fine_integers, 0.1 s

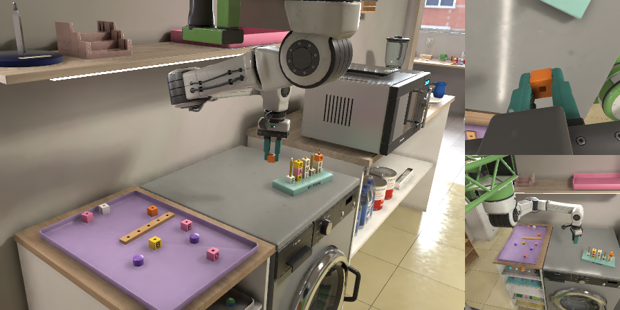R 643 -321 153, 0 0 -100, -90 -44 0, 23. Base. Camera -82 704 624, 62 -70 -35, -75 -67 3
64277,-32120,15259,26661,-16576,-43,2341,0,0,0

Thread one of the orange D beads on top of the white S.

64054,-35633,15523,25116,-18838,-49,1441,-1,14,0
